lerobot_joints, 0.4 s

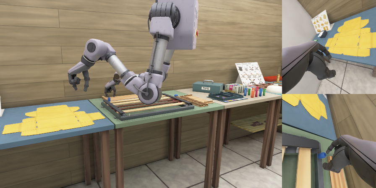R joints 13 2 80 -8 -54 -10, 569 -329 75, 5 -28 -96, 99 12 1, 19, tips 15 23 124, 23 70 126, 5 43 74, -11 40 66, -27 37 59. L joints 1 11 134 9 -97 8, 429 299 259, 0 0 -100, -100 -1 0, 26, tips 15 -18 124, 23 -75 125, 5 -43 74, -11 -40 66, -27 -38 59. Torso joints 731. Base. Camera -161 1171 462, 29 -93 -22, -95 -30 0
{"right_j1.pos": 13.4, "right_j2.pos": 2.4, "right_j3.pos": 79.8, "right_j4.pos": -7.9, "right_j5.pos": -53.7, "right_j6.pos": -9.9, "right_grip.pos": 20, "right_thumb_x.pos": 14.9, "right_thumb_y.pos": 22.6, "right_thumb_z.pos": 124.3, "right_index_x.pos": 22.5, "right_index_y.pos": 69.7, "right_index_z.pos": 125.6, "right_middle_x.pos": 5.0, "right_middle_y.pos": 43.5, "right_middle_z.pos": 74.2, "right_ring_x.pos": -11.3, "right_ring_y.pos": 40.1, "right_ring_z.pos": 65.7, "right_little_x.pos": -27.0, "right_little_y.pos": 37.5, "right_little_z.pos": 59.4, "left_j1.pos": 1.0, "left_j2.pos": 10.8, "left_j3.pos": 133.7, "left_j4.pos": 8.7, "left_j5.pos": -96.9, "left_j6.pos": 7.9, "left_grip.pos": 27, "left_thumb_x.pos": 14.7, "left_thumb_y.pos": -18.3, "left_thumb_z.pos": 124.1, "left_index_x.pos": 23.0, "left_index_y.pos": -75.1, "left_index_z.pos": 125.2, "left_middle_x.pos": 5.0, "left_middle_y.pos": -43.5, "left_middle_z.pos": 73.8, "left_ring_x.pos": -11.3, "left_ring_y.pos": -40.4, "left_ring_z.pos": 65.7, "left_little_x.pos": -27.0, "left_little_y.pos": -37.6, "left_little_z.pos": 59.2, "t1.pos": 731.3, "forward.pos": 0.0, "left.pos": 0.0, "turn_left.pos": 0.0}

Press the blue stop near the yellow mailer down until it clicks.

{"right_j1.pos": 16.4, "right_j2.pos": 9.8, "right_j3.pos": 79.7, "right_j4.pos": 14.9, "right_j5.pos": -63.3, "right_j6.pos": -11.6, "right_grip.pos": 20, "right_thumb_x.pos": 14.7, "right_thumb_y.pos": 21.8, "right_thumb_z.pos": 124.3, "right_index_x.pos": 21.9, "right_index_y.pos": 69.5, "right_index_z.pos": 125.6, "right_middle_x.pos": 5.0, "right_middle_y.pos": 43.5, "right_middle_z.pos": 74.3, "right_ring_x.pos": -11.4, "right_ring_y.pos": 40.1, "right_ring_z.pos": 65.8, "right_little_x.pos": -27.3, "right_little_y.pos": 37.5, "right_little_z.pos": 59.0, "left_j1.pos": 1.0, "left_j2.pos": 10.8, "left_j3.pos": 133.7, "left_j4.pos": 8.6, "left_j5.pos": -96.9, "left_j6.pos": 7.8, "left_grip.pos": 27, "left_thumb_x.pos": 14.5, "left_thumb_y.pos": -18.6, "left_thumb_z.pos": 124.1, "left_index_x.pos": 22.5, "left_index_y.pos": -75.0, "left_index_z.pos": 125.2, "left_middle_x.pos": 5.0, "left_middle_y.pos": -43.5, "left_middle_z.pos": 73.9, "left_ring_x.pos": -11.4, "left_ring_y.pos": -40.4, "left_ring_z.pos": 65.8, "left_little_x.pos": -27.2, "left_little_y.pos": -37.9, "left_little_z.pos": 58.7, "t1.pos": 731.2, "forward.pos": 0.0, "left.pos": 0.0, "turn_left.pos": 0.0}
